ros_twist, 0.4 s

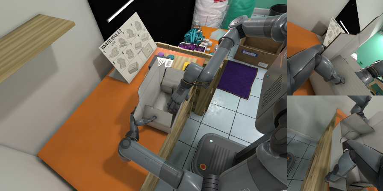R 418 12 883, -1 -7 -100, 34 94 -7, 96, tips 17 -8 123, 29 106 123, 6 106 125, -18 107 121. L 536 166 971, -40 -90 -17, -91 41 0, 76, tips 19 1 124, 28 -97 126, 6 -86 125, -16 -90 121. Camera 290 451 1641, 38 -44 -81, -86 -48 -14

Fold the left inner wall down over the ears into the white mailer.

right_twist: {linear: {x: 0.000, y: -0.001, z: 0.000}, angular: {x: 0.00, y: 0.00, z: 0.00}}
right_gripper: {position: 0.096}
right_thumb: {thumb_x: 0.000, thumb_y: 0.000, thumb_z: 0.000}
right_index: {index_x: 0.000, index_y: 0.000, index_z: 0.000}
right_middle: {middle_x: 0.000, middle_y: 0.003, middle_z: 0.000}
right_ring: {ring_x: 0.000, ring_y: 0.000, ring_z: 0.000}
left_twist: {linear: {x: 0.004, y: -0.022, z: -0.062}, angular: {x: -0.05, y: 0.01, z: -0.01}}
left_gripper: {position: 0.059}
left_thumb: {thumb_x: -0.003, thumb_y: -0.008, thumb_z: -0.001}
left_index: {index_x: 0.000, index_y: 0.004, index_z: -0.001}
left_middle: {middle_x: 0.000, middle_y: 0.003, middle_z: -0.003}
left_ring: {ring_x: 0.000, ring_y: 0.000, ring_z: 0.000}
